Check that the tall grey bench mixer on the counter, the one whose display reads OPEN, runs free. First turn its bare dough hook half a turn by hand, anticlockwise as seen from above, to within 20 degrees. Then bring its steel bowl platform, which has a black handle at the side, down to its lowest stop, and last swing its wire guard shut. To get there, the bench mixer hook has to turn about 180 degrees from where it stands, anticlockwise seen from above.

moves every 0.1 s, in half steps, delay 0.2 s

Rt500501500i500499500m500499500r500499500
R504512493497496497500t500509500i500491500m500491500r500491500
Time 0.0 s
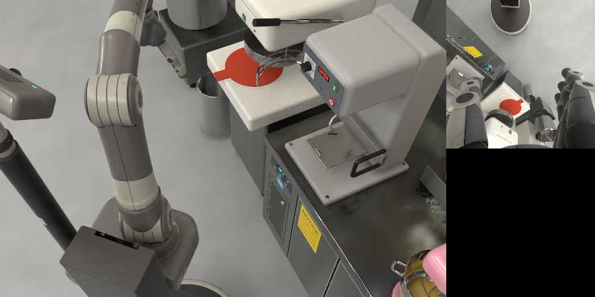C553 R437728504500600500407500536152t500408676i530590678m500590678r470590678e437660405

R510532485492490494500t500512500i500488500m500488500r500488500
R519556476486484491500t500511500i500489500m500489500r500489500
R530576471482478487500t500508499i500490499m500490499r500490499
R540586469479472487500t500507499i500489499m500489499r500489499
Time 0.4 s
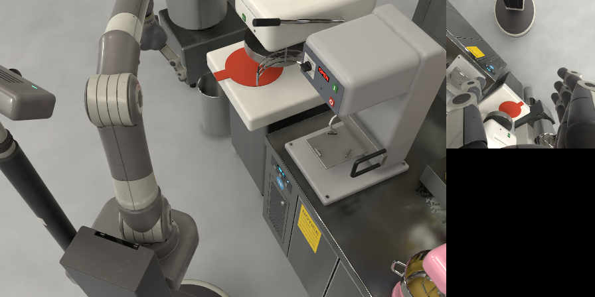C553 R439733501503600496405504531140t500417677i530580679m500580679r470580679e437660405

R546586469476470487500t500507499i500489499m500489499r500489499
R555584474475468486500t500507500i500488500m500488500r500488500
R562582478475468486500t500507500i500487500m500487500r500487500
R570576482475468488500t500508500i500487501m500487501r500487501
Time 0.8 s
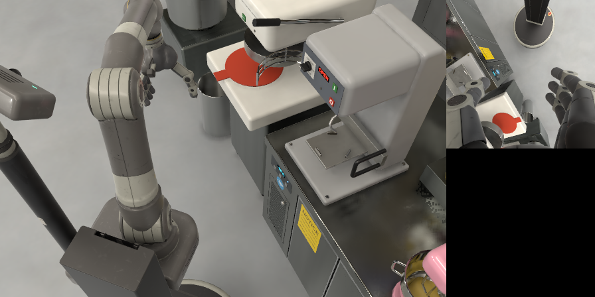C553 R448752494515597481402517508119t500425676i530567678m500567678r470567678e437661410

R574572487475468488500t500509500i500489500m500489500r500489500
R579568492475466488500t500510500i500495500m500495500r500495500
R582564495473466490500t500510500i500496500m500496500r500496500
R585562498473466490500t500511500
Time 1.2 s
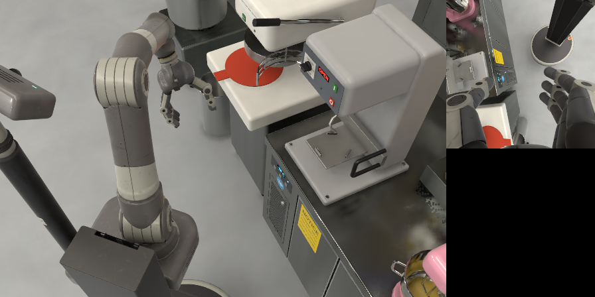C553 R464768490530590468405524480097t500433676i530553678m500553678r470553678e438664421

R586558502475466488500t500499500i500499500m500499500r500499500
R589552505475466488500t500505500i500495500m500495500r500495500
R592548508476468490500t500503500i500499500m500499500r500499500
R595546511476468490500
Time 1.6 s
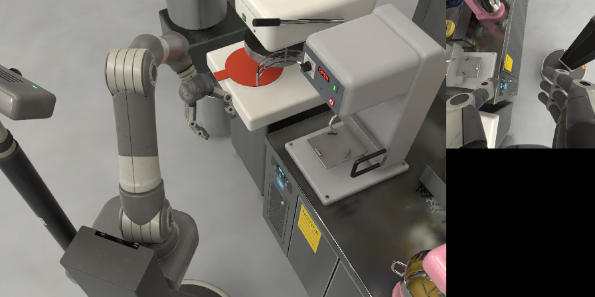C553 R486783490548578460418523448087t500441676i530551678m500551678r470551678e441672438

R595544514476466490500t500504500
R596540515475466488500t500504500i500499500m500499500r500499500
R596536518475468488500t500511499i500495499m500495499r500495499
R596534518478468488500t500502500i500501500m500501500r500501500
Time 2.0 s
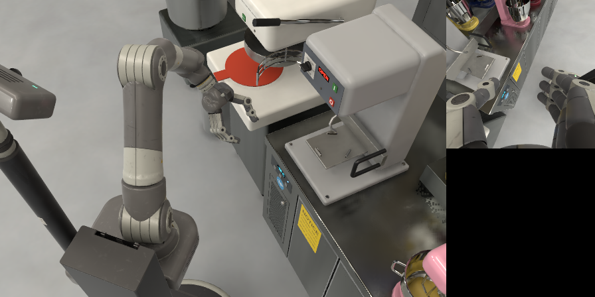C553 R508792492563566459435515426081t500445676i530550678m500550678r470550678e445681450

R599534518476468487500
R599530521476468487500
R599528524476466487500t500498500
R599526524478466486500
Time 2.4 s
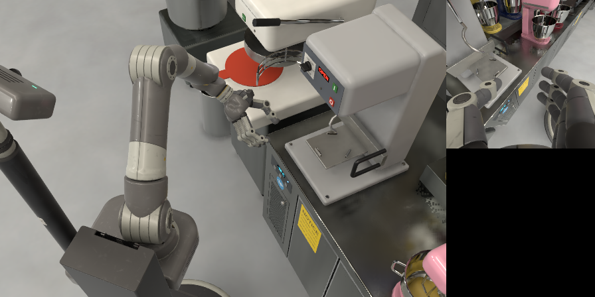C553 R529800496577552463455503411078t500448676i530550678m500550678r470550678e449691461

R597524522479468484500
R594522522479470484500
R590518524479470484500
R586516525480470486500
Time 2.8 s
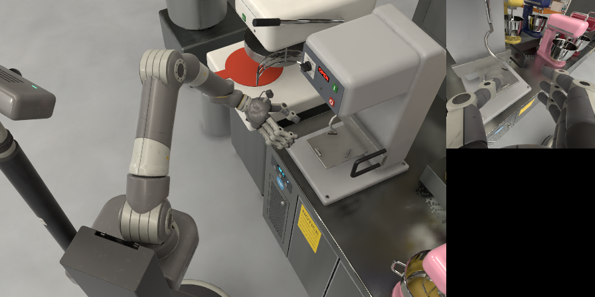C553 R551805501589538474476489403079t500448676i530550678m500550678r470550678e452702469

R580514522483472486500
R576512521485474484500
R569510519486476486500
R561508519490480487500
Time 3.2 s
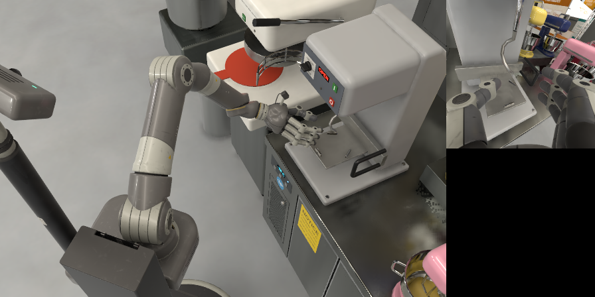C553 R569809506596525488494476403079t500448676i530550678m500550678r470550678e456713475

R549506516493486490500
R531502512496490493500
R511498506
R501496501
